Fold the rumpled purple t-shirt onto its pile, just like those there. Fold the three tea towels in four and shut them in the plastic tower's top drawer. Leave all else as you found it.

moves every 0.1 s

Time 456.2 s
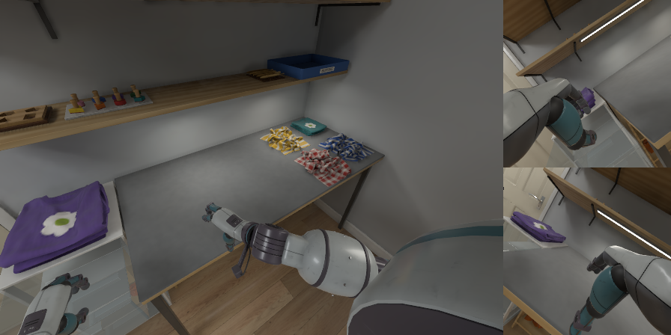C537 R467647355464588531434453558119t521486652i530625655m506631655e617628305 L387644296477588542542548423040t521472653i530412654m506411654e455655159 E463537

hold
hold
hold
hold
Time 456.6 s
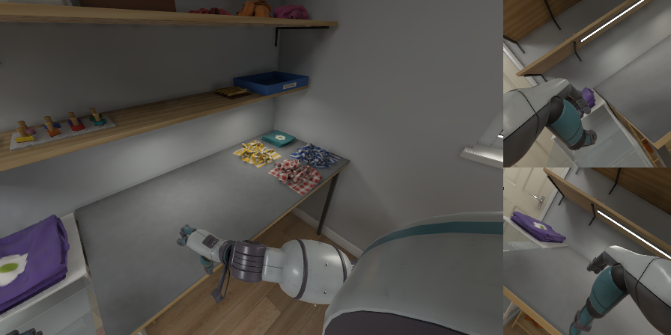C534 R455648350461588528428453551119t521486652i530625655m506631655e610629315 L381644284472588539549548427040t521472653i530412654m506411654e463655154 E457534

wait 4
B501498499
B501495498
B501491497
B502488496
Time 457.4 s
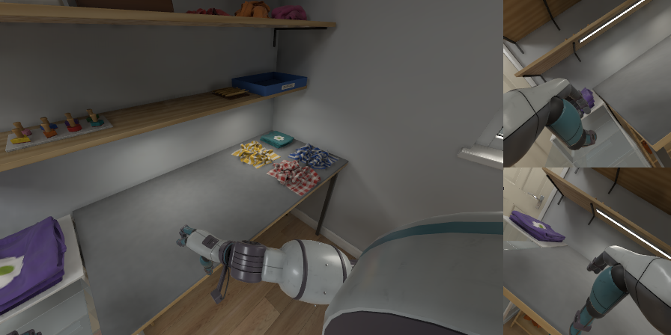C534 R455648350462588528428453551119t521486652i530625655m506631655e610629316 L381645284473588540549548428040t521472653i530412654m506411654e463655154 E457534

B503485495
B503483493
B503481492
B503478492
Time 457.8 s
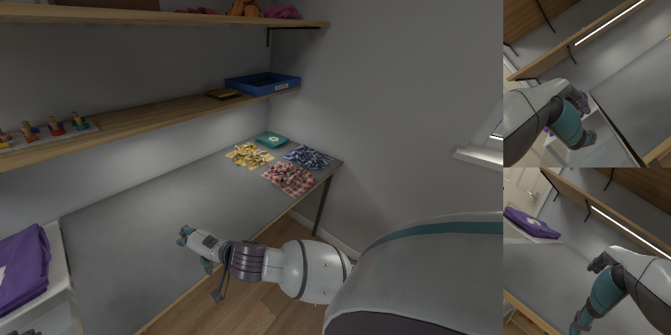C534 R455648350462588528428453551119t521486652i530625655m506631655e610629315 L381645284473588539549548427040t521472653i530412654m506411654e463655154 E457534

B504475491
B504473490
B504471489
B505469489
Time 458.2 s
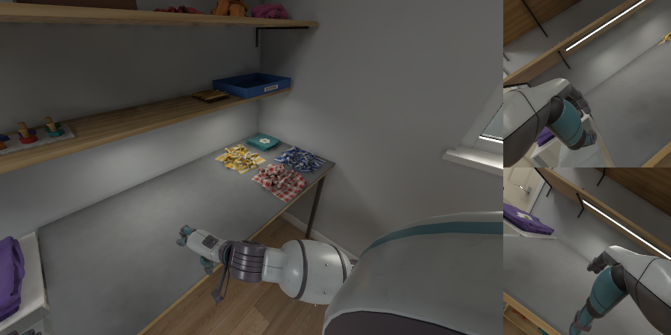C534 R455648350462588528428453551119t521486652i530625655m506631655e610629315 L381645284473588539549548427040t521472653i530412654m506411654e463655154 E457534

B505467488
B505466487
B506464486
B506463486
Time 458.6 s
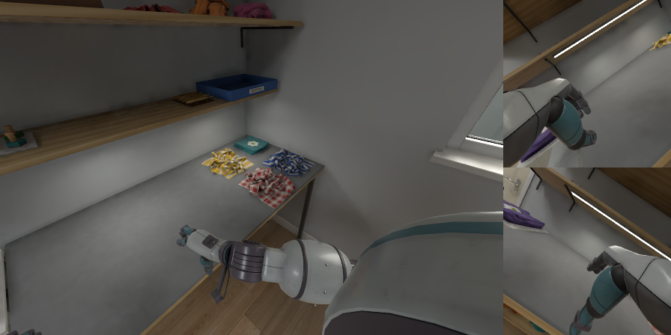C534 R455648350461588528428453551119t521486652i530625655m506631655e610629316 L381645284472588539549548427040t521472653i530412654m506411654e463655154 E457534

B506462486
B506461486
B506460485
B506459485
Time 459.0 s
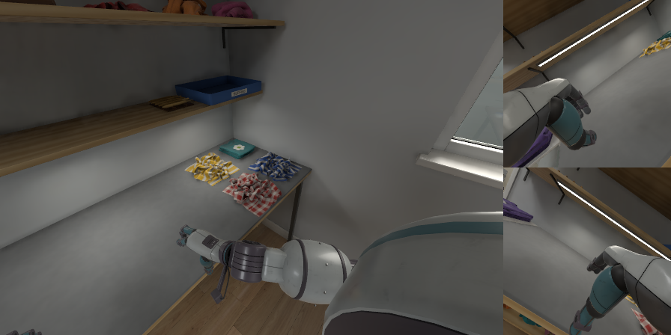C534 R455648350461588528428453551119t521486652i530625655m506631655e610629315 L381645284472588539549548427040t521472653i530412654m506411654e463655154 E457534

B506459485
B506459485
B506460485
B506460485
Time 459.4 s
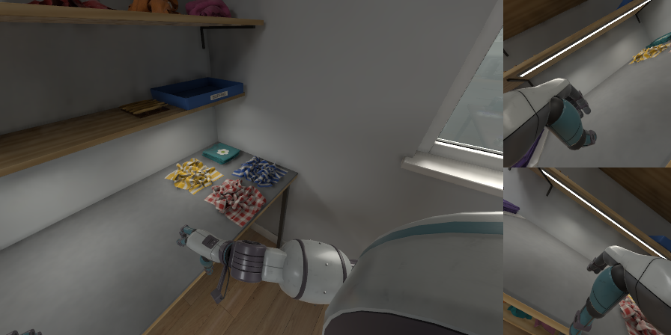C534 R455648350461588528428453551119t521486652i530625655m506631655e610629315 L381645284472588539549548427040t521472653i530412654m506411654e463655154 E457534

B506461485
B506461485
B506462486
B506464487
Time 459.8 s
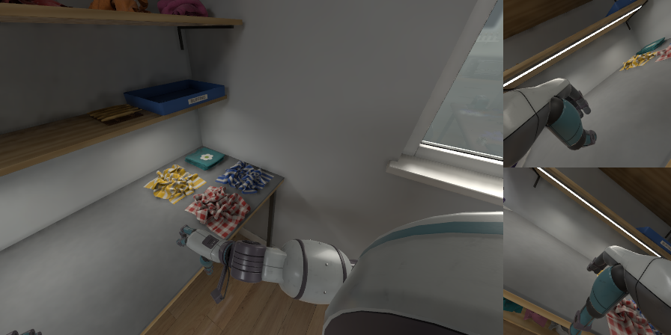C534 R455648350461588528428453551119t521486652i530625655m506631655e610629315 L381645284472588539549548427040t521472653i530412654m506411654e463655154 E457534

B506465487
B505467487
B505469488
B504471489
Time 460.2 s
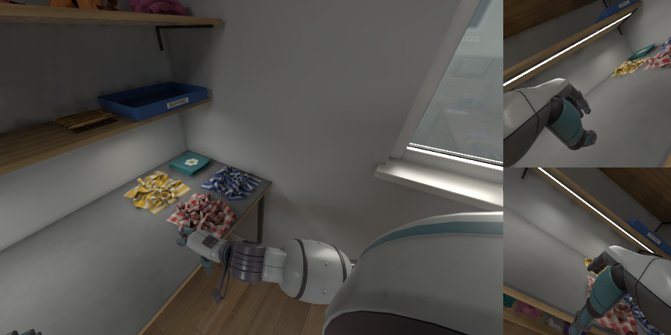C534 R455648350461588528428453551119t521486652i530625655m506631655e609629315 L381645284472588539549548427040t521472653i530412654m506411654e463655153 E457534

B504472490
B504474491
B504477492
B503480492
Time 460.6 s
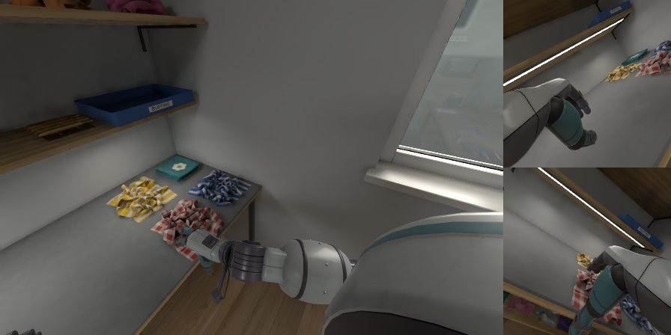C534 R455648350461588528428452551119t521486652i530625655m506631655e609629315 L381644284472588539549548427040t521472653i530412654m506411654e462655153 E457534

B503483493
B503485495
B502488496
B501491496
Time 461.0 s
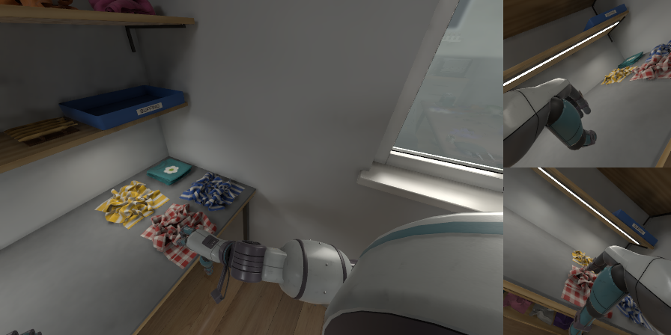C534 R455648350461588528428453551119t521486652i530625655m506631655e610629315 L381644284472588539549548427040t521472653i530412654m506411654e463655153 E457534

B501494497
hold
hold
hold
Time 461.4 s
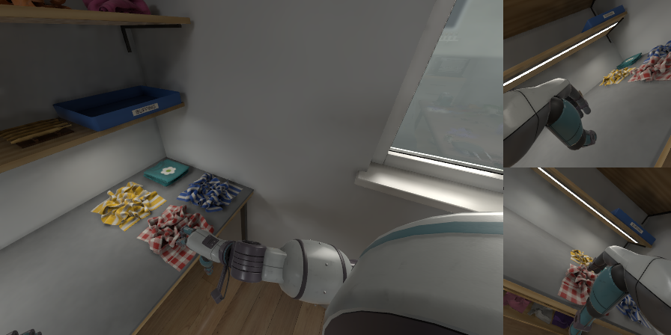C534 R455648350461588528428452551119t521486652i530625655m506631655e609629315 L381644284472588539549548427040t521472653i530412654m506411654e463655154 E457534

E508503
E532513
E565525
E597537
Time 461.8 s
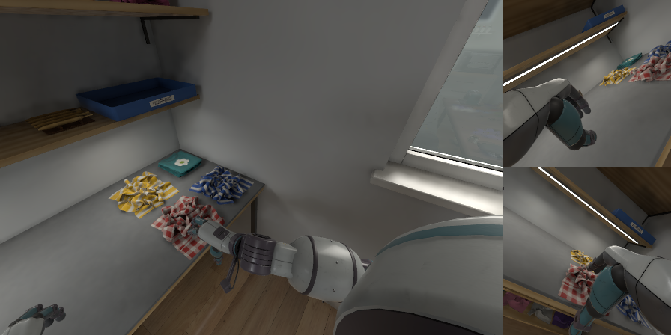C537 R468647355465588532434453559119t521486652i530625655m506631655e618628304 L387644297477588542541548423040t521472653i530412654m506411654e454655159 E463537

E613543
E610542
E587534
E553521
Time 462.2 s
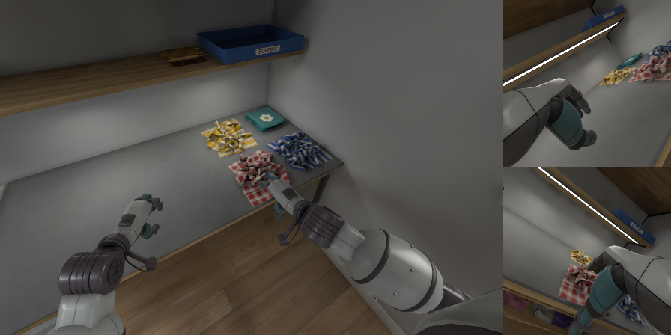C547 R525645361482588544467453581119t521486652i530625655m506631655e637626249 L427641344498588548503548412040t521472653i530412654m506411654e427652190 E489547

hold
hold
hold
hold
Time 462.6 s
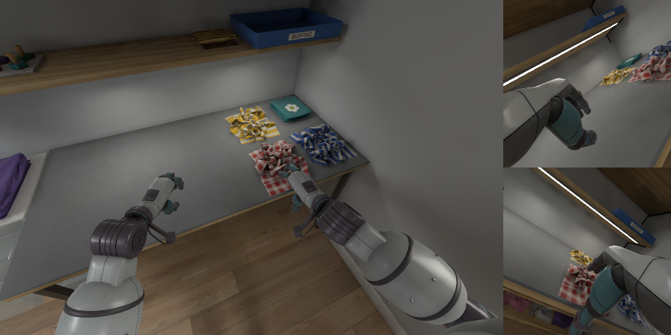C549 R536644359486588545474453584119t521486652i530625655m506631655e638625237 L437641351502588548495548412040t521472653i530412654m506411654e423652198 E494549

hold
hold
R498500503498502500500t500504502i500501500m500497500 L510500512498504501500t500497500i500502500m500502500
R497501506497504500500t500508502i500497500m500494500 L520501523496507501500t500499500i500499500m500499500
R496501508496505499500t500510501i500494499m500491500 L524502530495509501500t501491498i500505499m500502499
